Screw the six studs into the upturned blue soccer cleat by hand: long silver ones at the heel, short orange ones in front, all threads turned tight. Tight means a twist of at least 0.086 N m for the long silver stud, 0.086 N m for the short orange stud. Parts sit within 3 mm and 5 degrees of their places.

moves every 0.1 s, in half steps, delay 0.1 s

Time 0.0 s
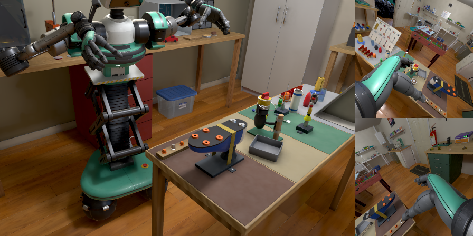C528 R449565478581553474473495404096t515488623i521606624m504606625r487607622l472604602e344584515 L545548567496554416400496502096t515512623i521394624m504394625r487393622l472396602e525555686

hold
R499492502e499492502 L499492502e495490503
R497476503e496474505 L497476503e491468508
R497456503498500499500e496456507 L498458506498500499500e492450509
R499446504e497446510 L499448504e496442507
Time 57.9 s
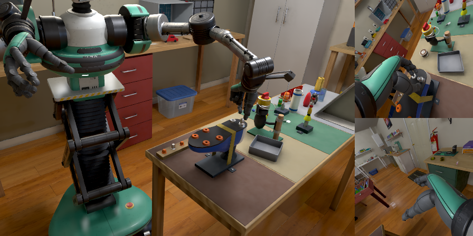C528 R437551390581553474473494404096t515488623i521606624m504606625r487607622l472604602e330568431 L565603465500600500500500400026t515476625i524435626m506435625r490460566l478461560e527543513

Lt500496500i500500499m501500500r500500501l501500500
L501500502t500496500i500500499m500501500r500501500
L501502502t500493499i500501500m500502499r500500499l500500499
L500502500t500499500i500498501m500499500r499500500l500500501
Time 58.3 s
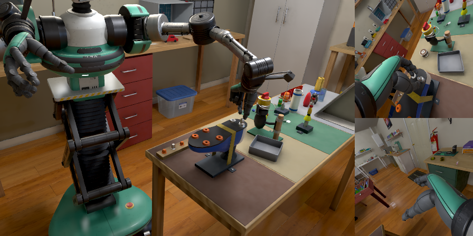C528 R437551389581553474473494404096t515488623i521606624m504606625r487607622l472604602e330568431 L565603465500600500500500400021t515472624i524437625m506436625r490460566l479461559e528543513

Li500498501r500500501
L500500500r500500501l500500501
hold
L500502500
hold
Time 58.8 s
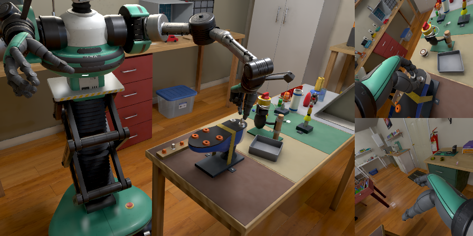C528 R437551389581553474473494404096t515488623i521606624m504606625r487607622l472604602e330568431 L565604465500600500500500400021t515471624i524435626m506435625r490460566l479461560e527543512

L500502500
L498508501
L498516501
L500518500
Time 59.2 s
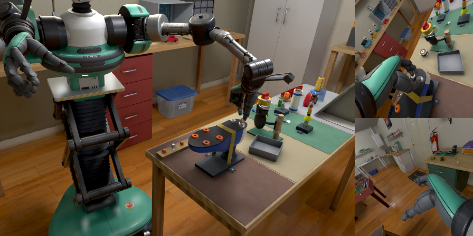C528 R437551390581553474473494404096t515488623i521606624m504606625r487607622l472604602e330568431 L565605465500600500500500400021t515471624i524435626m506435625r490460566l479461560e527544512

L500518500
L500514500
L501510502
L501504502
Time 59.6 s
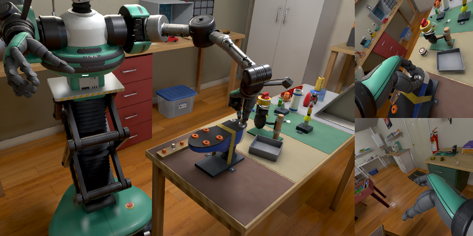C528 R437551389581553474473494404096t515488623i521606624m504606625r487607622l472604602e330568431 L565609465500600500500500400021t515471624i524435626m506435625r490460566l479461560e528545512

hold
hold
L500500500500502500500t500497500i500503500m500502500
L500500500500504500500t500495500i500505500m500504500
L500498500500508500500t500495500i500506500m500505500
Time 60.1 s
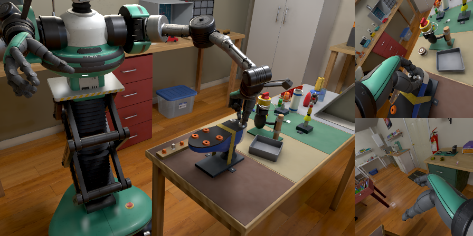C528 R437551390581553474473494404096t515488623i521606624m504606625r487607622l472604602e330568431 L565609465500600500500500400020t515471624i524435626m506435625r490460566l479461560e528546512

L500498500500512500500t500495500i500506500m500505500
L498500501500528500500t500496500m500505500
L498500501500546500500t500496499i500502499m500501499
L501500502500574500500t501490497i499504498m500504498r500500497l500500498e517474547
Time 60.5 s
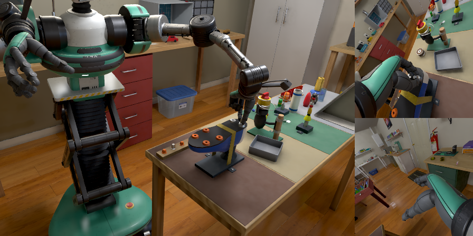C528 R437551389581553474473494404096t515488623i521606624m504606625r487607622l472604602e330568431 L565609465500600500489500401009t515466625i524442626m506441625r490460566l479461560e528545514

L501500502498596501500t501484494i499506497m500506497l501500497
L501498502498606501500i499506498r500500497e523468578
L499500503500608500500t500484494i499506498m499507497r500500497l501499497
L501500502500608500500r500500497e521502596
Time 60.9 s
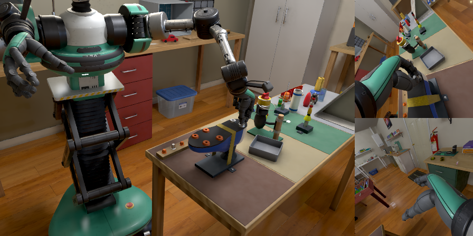C528 R436551389581553474473494404096t515488623i521606624m504606625r487607622l472604602e329567431 L564609464499600500425500433006t516464624i524444624m507442625r490460563l479461557e533538531

L501500502500608500500r500500497l500500498
L501500502498608501500r500500497l500500498e514534610
L502498504498608501500l500500498
L502498504498608501500r500499497l500499498
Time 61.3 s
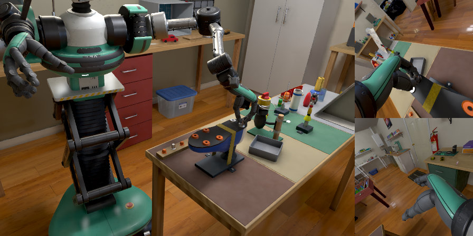C528 R437551389581553474473494404096t515488623i521606624m504606625r487607622l472604602e330568430 L564610464499600500400499505005t516463624i524445625m506442624r490460560l479460554e536544552

L503498503498606501500
L504498503498602501500
L503498503498598501500t499485494r500499499l500499498
L504498500498592501500
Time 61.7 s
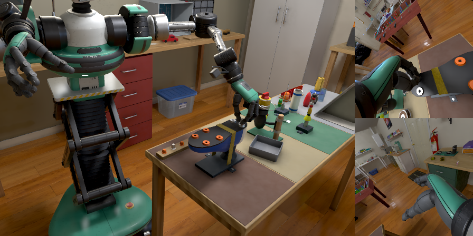C528 R437551390581553474473494404096t515488623i521606624m504606625r487607622l472604602e330568431 L564610465499600501431499572005t516463624i524444625m506442624r490459557l479459552e534549566

L504498500498586501500
L504498500498584501500r499499499
L506498499498584501500
L506498499499584503500
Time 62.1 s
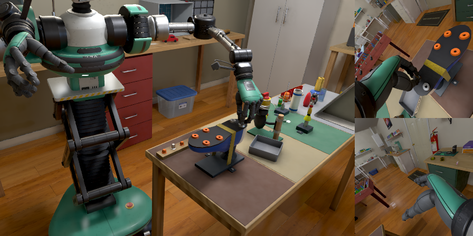C528 R437551390581553474473494404096t515488623i521606624m504606625r487607622l472604602e330568430 L564610465500600501479499598005t516463624i524445625m506442624r490458557l478458551e534550567

L505498497497592503500
L505498497497600503500
L505498496499606503500
L503498497499608503500e502498376
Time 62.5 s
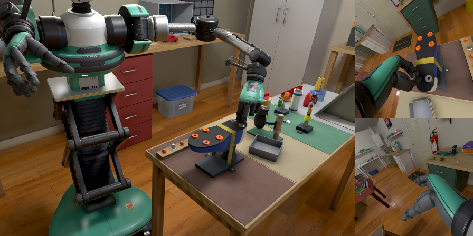C528 R437551390581553474473494404096t515488623i521606624m504606625r487607622l472604602e330568430 L564610465500600501552499585005t516463624i524444625m506442624r490458556l478458551e537550550

L502498495499610503500t498485495r500499500
L502498495498610501500
L500498496501582502500
L497498495501538502500
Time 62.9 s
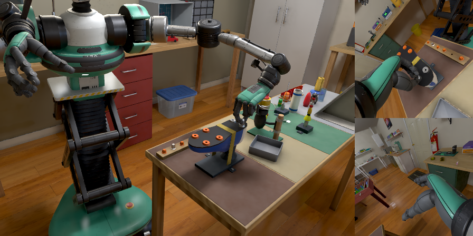C528 R437551390581553474473494404096t515488623i521606624m504606625r487607622l472604602e330567431 L565610465500600500594500533005t516463624i524444625m506442625r490457556l478458551e535551530

L497498495501510502500
hold
hold
Lt497487495
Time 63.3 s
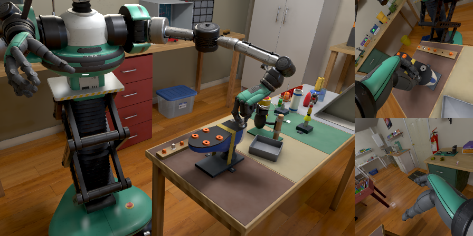C528 R437551390581553474473494404096t515488623i521606624m504606625r487607622l472604602e330567431 L565610465499600500599501516005t516463624i524444625m506442625r490457556l478458551e532553522

L497498495500496500500t498493498i499503499m500503499
L498496496500494500500t500500499i500499500m500499500
L498496496500488500500t500501500
L498496496500480500500t500501500i500498500m500498500
